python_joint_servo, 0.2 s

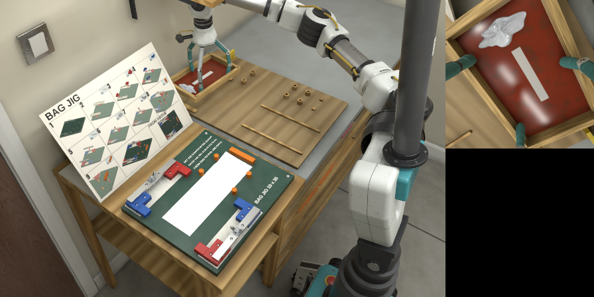R joints 108 35 -84 51 -92 102 -93, 738 -275 88, -3 0 -100, 32 -95 -1, 138, tips 0 -78 200, 62 36 200, -66 39 200. Torso joints 195. Base. Camera 56 705 1004, 36 -57 -73, -85 -53 -1
arm.servo_j([1.890, 0.617, -1.473, 0.887, -1.597, 1.774, -1.628])
arm.gripper.move(0.138)
arm.move_thumb(0.000, -0.078, 0.200)
arm.move_index(0.062, 0.036, 0.200)
arm.move_middle(-0.066, 0.039, 0.200)
torso.move(0.195)
base.move(0.000, 0.000, 0.000)

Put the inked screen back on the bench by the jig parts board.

arm.servo_j([1.871, 0.580, -1.481, 0.799, -1.616, 1.736, -1.788])
arm.gripper.move(0.175)
arm.move_thumb(0.000, -0.083, 0.198)
arm.move_index(0.104, 0.058, 0.184)
arm.move_middle(-0.086, 0.034, 0.196)
